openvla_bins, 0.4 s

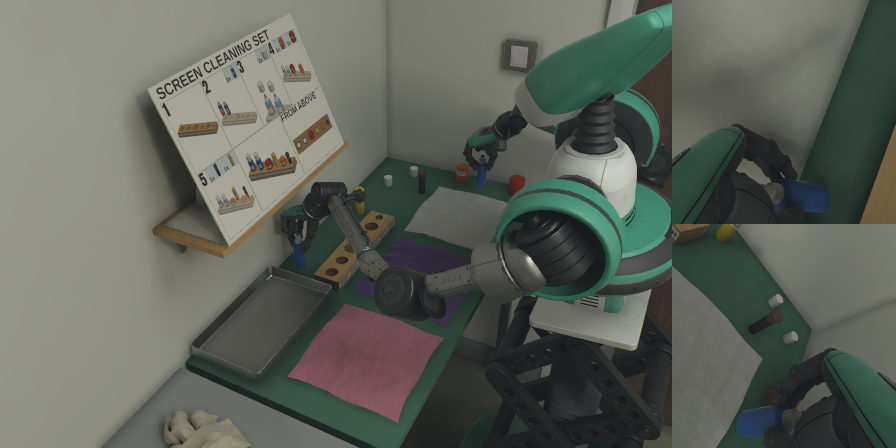R 409 -166 1800, 19 65 73, -86 -24 44, 21, tips 16 28 124, 24 62 125, 6 66 125, -10 43 56, -22 42 51. L -89 51 1578, -17 87 45, 50 47 -72, 22, tips 15 -27 124, 24 -63 125, 6 -66 125, -10 -43 56, -22 -42 51. Base. Camera 1029, -5 -82 -57

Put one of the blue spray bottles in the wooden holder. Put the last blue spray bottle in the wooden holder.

85 144 102 128 128 128 16 128 128 128 128 128 128 128 128 128 128 128 128 128 128 128 143 126 116 128 128 128 21 128 128 128 128 128 128 128 128 128 128 128 128 128 128 128 128 128 128
